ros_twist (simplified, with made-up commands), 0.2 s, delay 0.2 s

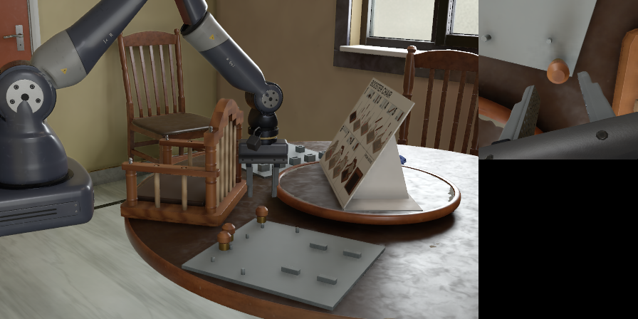R 562 -47 83, 0 0 -100, -90 43 0, 45. Base. Camera -83 -1221 535, 43 86 -27, 90 -44 1

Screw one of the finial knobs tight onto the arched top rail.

twist: {linear: {x: -0.001, y: 0.000, z: -0.080}, angular: {x: 0.00, y: 0.00, z: 0.00}}
gripper: {position: 0.045}
cmd_vel: {linear: {x: 0.000, y: 0.000}, angular: {z: 0.00}}
